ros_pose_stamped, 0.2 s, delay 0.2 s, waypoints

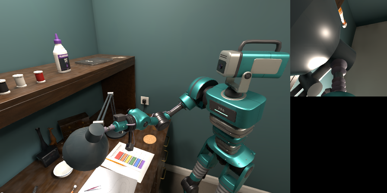R 633 -42 446, 91 33 25, -38 90 20, 0. Camera 669 345 737, -41 -81 -42, -90 44 1
pose: {position: {x: 0.6333, y: -0.0424, z: 0.4460}, orientation: {x: -0.045, y: 0.612, z: 0.217, w: 0.759}}
gripper: {position: 0.0000}

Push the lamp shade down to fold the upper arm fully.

pose: {position: {x: 0.6335, y: -0.0453, z: 0.3508}, orientation: {x: -0.115, y: 0.661, z: 0.154, w: 0.726}}
